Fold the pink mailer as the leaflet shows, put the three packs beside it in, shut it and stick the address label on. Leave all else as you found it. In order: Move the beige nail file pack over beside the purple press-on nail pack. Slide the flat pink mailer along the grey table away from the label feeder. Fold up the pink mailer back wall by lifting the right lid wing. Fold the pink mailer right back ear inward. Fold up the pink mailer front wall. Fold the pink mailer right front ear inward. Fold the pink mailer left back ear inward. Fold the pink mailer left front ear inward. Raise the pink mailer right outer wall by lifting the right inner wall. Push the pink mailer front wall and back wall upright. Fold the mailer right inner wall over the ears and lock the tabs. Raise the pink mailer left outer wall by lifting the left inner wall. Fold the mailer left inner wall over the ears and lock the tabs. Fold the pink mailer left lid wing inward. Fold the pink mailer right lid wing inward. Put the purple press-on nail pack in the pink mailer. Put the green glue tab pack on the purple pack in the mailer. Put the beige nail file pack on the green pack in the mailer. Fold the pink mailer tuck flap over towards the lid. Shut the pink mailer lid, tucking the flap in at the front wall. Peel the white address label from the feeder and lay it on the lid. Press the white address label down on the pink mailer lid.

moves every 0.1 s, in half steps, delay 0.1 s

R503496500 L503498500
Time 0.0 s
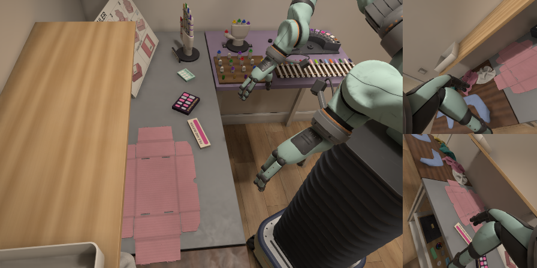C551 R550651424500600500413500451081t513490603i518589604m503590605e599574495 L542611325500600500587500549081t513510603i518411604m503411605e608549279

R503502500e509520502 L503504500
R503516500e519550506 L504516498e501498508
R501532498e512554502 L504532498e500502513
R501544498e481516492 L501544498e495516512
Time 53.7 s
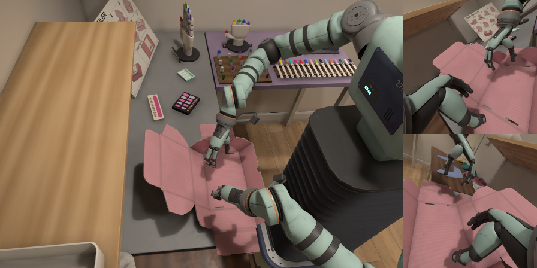C551 R523690384514598487437499423060t512503604i518576605m503576605e568647474 L528678341511596526594499465047t513490605i518431605m503429605e602646277

R497544485504486501500t500497500 L494498448506482492500i500501500m500502500
R500546494502494501500 L485512459506486492500m500502500
R500544500 L476528467509488492500
R500532503 L468544473511488493500m500502500
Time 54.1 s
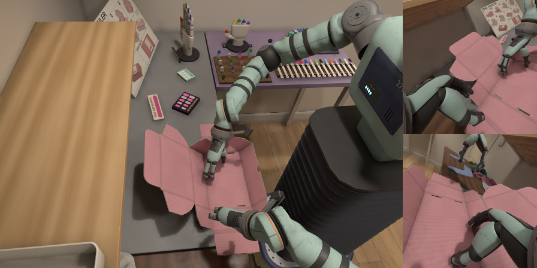C551 R522700381515598490445500417066t512500604i518579605m503579605e566649467 L526680329513593533597495477042t513487605i518434605m503432605e606643272

R503520503 L461556475511490493500i500501500m500502500
R505516504 L457564479511492493500e475528539
R503514503 L456564487511494493500e470528545
Rm500501502 L467544493507496495500
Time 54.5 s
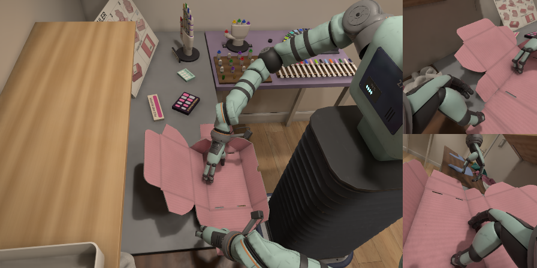C551 R522703381513599489444498417066t512500604i518579605m504578604e567650466 L517693325516589543598491483041t513487605i518434605m503434605e603648278

L483522499
Rm499502503
Rm499503503
L500498500
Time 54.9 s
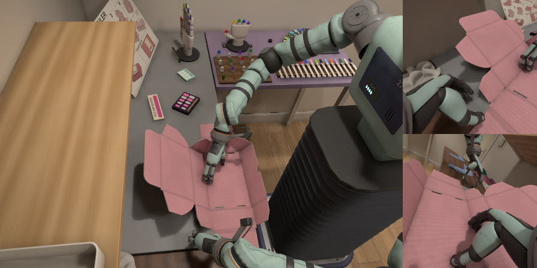C551 R521703381513599489444498417066t513499604i518579605m504577604e567650466 L514697324517588545598489484041t513487605i518434605m503434605e600650283

Rm499504503
Rt501501500 L498498506
L500504531504500498500
Rm499505502 L505508556505500497500
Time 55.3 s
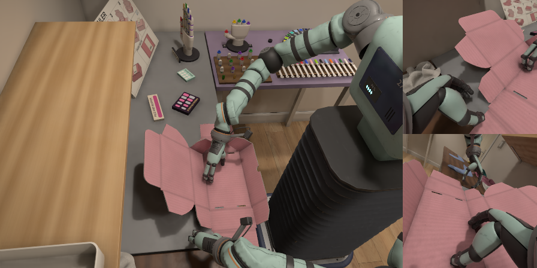C551 R521702381512599488444497417066t513499604i518579605m504577605e567651466 L514698325517588545598489484041t513487605i518434605m503434605e600650283

L521488552502500501500
L537464537494500510500
Rm498506502 L540462534489500517500
Rt500501501 L533470541485502521500
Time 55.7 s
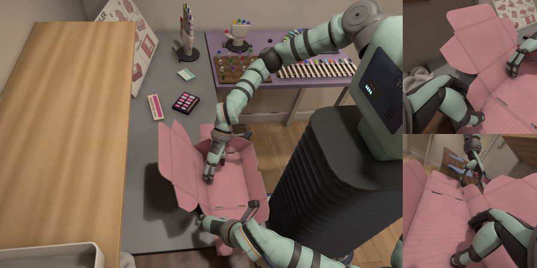C551 R521702381512599488444497417066t513500604i518579605m504577605e567651466 L518695335514589544598492484041t513487605i518434605m503434605e603652283

L521480549481502523500
Rm499507502 L509488555479500522500
L497496553480498520500
L490506549482498519500
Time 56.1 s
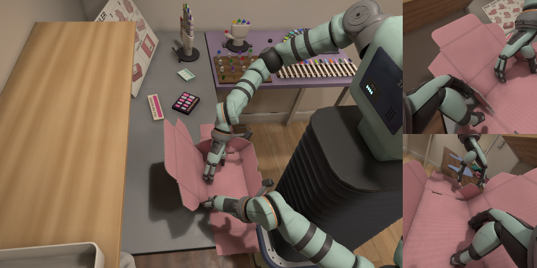C551 R522702381512599488444497417065t513500605i518579605m503578605e567651466 L523691346497596529598508485040t513487605i517435605m503434605e607656285

L484516544484498516500
Rt500501500i500498500m500502500 L477524536487498512500
Rt500507500i500494500m500498500 L478524526491500508500
Rt500512501i499491501m500496500 L483518517495500506500i501499500
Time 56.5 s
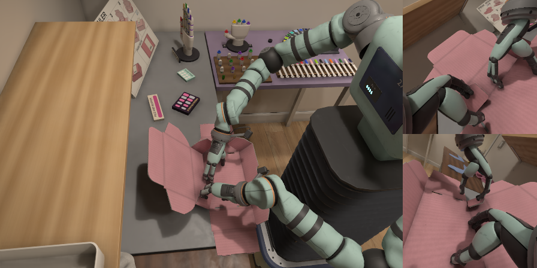C551 R522702381512599489444497417065t513501605i518579605m504578605e567651466 L519694353486597519597517485040t513487605i518435605m503434605e605662295

Rt500512500 L492510509
Rt500509500i500499500m499498501 L497496500499500502500i500499500
Rt499506500i500503500m499499501 L497466482495498503500
Rt499503500i500505499 L496438468493498505500t500499500
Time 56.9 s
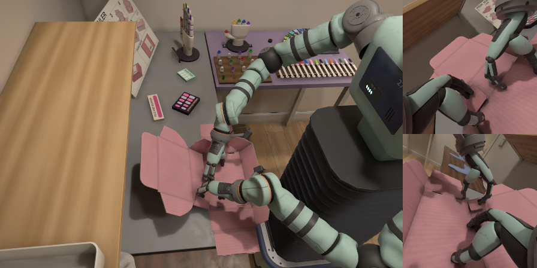C551 R521702381513599490445499417059t513503605i517571606m504578604e567650466 L517695355483597516597519484040t513488605i518435605m503434605e604663298

Rt500501500m499499501 L512444473493496505500
Ri500503500m500500501 L533462483496494505500
Rt499500500 L553472490496494505500
Ri500502500 L565478492497494503500
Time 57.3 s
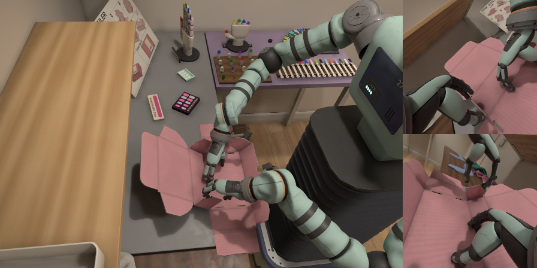C551 R521703381513599490445499417062t513502605i517576606m504577604e567650466 L521685350479597512596523487040t513487605i518434605m503434605e606662294

Rt499499500 L564482489499496502500
L564484483500498503500
L564486473503502503500
Rm499501501 L564486465504506501500e562478445
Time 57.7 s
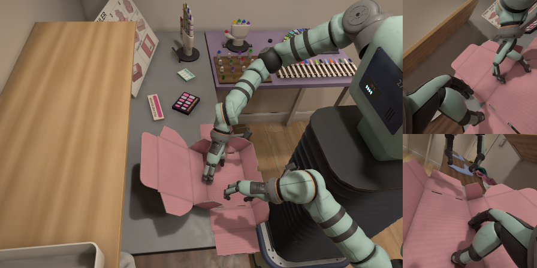C551 R521703381513599490444499417063t513502605i517577606m504577604e567650466 L536681346476596511596525489040t513487605i518434605m503434605e618665290

Ri500501500 L560492472504506501500
L555500484503504500500
Rt500499500 L551514496
L548528502
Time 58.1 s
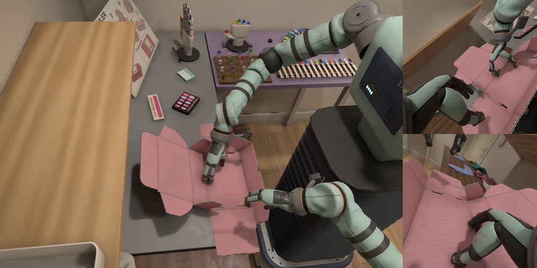C551 R521703381513599490444499417063t513502605i517578606m504577604e567650466 L549680341475596514595527486040t513487605i518434605m503434605e632661281

L543536502
L533540501
L514542502
L497540503
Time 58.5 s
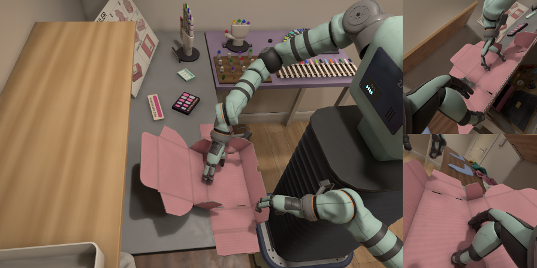C551 R521703381513599490445499417063t513502605i517578606m504577604e567650466 L557689341476596514595526486040t513487605i518434605m503434605e644661282

L481536504
L469528505
L463504503503500500500
L461480503504502498500
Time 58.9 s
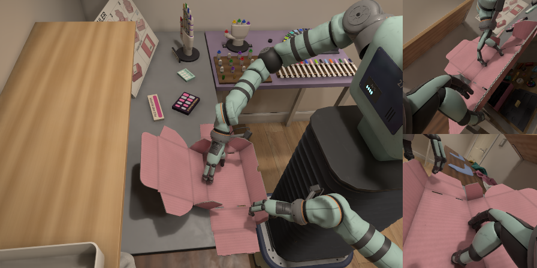C551 R521703381513599490445499417063t513502605i517578606m504577604e567650466 L552696342476596514596526486040t513487605i518434605m503434605e642663284

L460468510505502497500e447494492
L459468520508502496500
L464474533508502494500
L471482544509502489500
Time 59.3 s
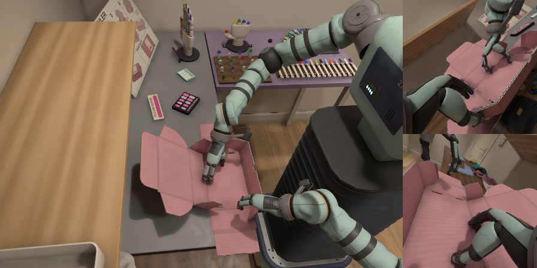C551 R521703380513599490445499417063t513502605i517578606m504577604e567650466 L544690345479596520596524486042t512488605i518434605m503434605e632662284

L480492549510502482500
L488498548508502478500
L495498530504502485500t503498500
hold
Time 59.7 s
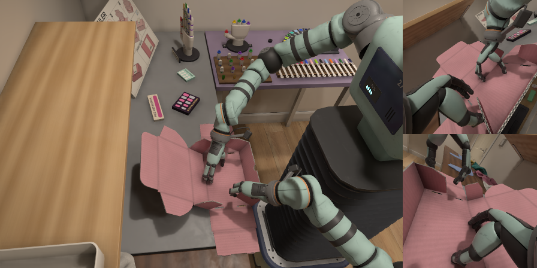C551 R521703380513599490445499417063t513502605i517578606m504577604e567650466 L540689354490596525598514486041t511488605i518434605m503434605e620664289

L500498503t503498500
hold
hold
L507506519501500490500
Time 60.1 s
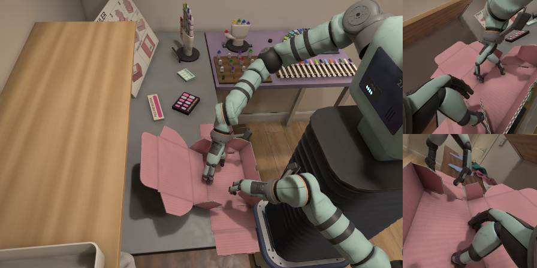C551 R521703381513599490445499417063t513502605i517578606m504577604e567650466 L540689355492596526598512486040t512486605i518434605m503434605e619664290

L514516536503500481500
L519518537503500484500t503500500
L522514529501500490500
L516508516500500494500
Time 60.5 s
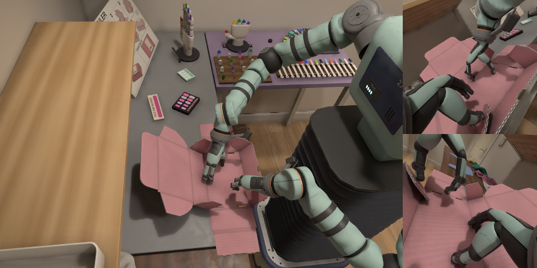C551 R521703381514599490445499417063t513502605i517578606m504577604e567650466 L544693362502596527599502485039t514485604i518434605m503434605e617666294

L504496501t501501500
L498466480500500506500t500502500
L491438461502498513500t499502500
L467444446505494512500
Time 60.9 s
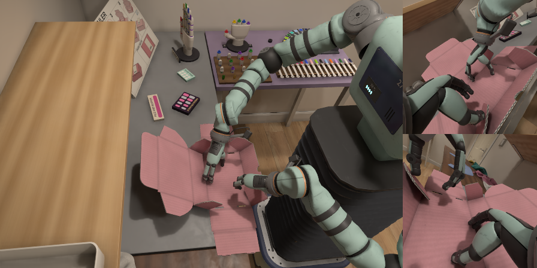C551 R521703381514599490445499417063t513502605i517578606m504577604e567650466 L545688360501596528599503486039t515486604i518434605m503434605e617666294

L445462441506490508500t498504500i500498500m500497500
L458478460504490508500i500497500
L484488484501496511500
L515494504494500513500t499504500i500496500m500496500
